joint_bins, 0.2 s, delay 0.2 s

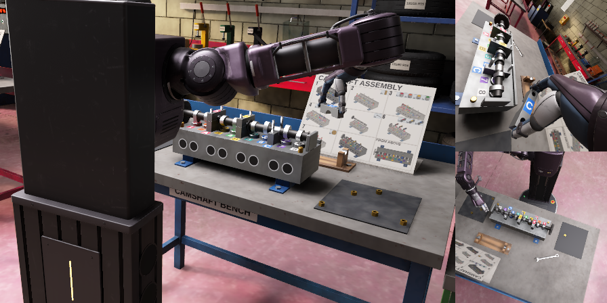R joints -25 109 22 95 130 -55 -41, 462 -351 224, 0 0 -100, 72 70 0, 78, tips 13 -6 104, 20 86 105, 6 84 105, -8 35 47, -18 35 43. Torso joints 640. Base. Camera -693 -498 445, 89 34 -31, 37 -93 5

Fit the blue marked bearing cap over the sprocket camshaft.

127 128 128 127 129 128 127 199 128 128 128 128 128 128 128 128 128 128 128 128 128 128 128 128 123 161 128
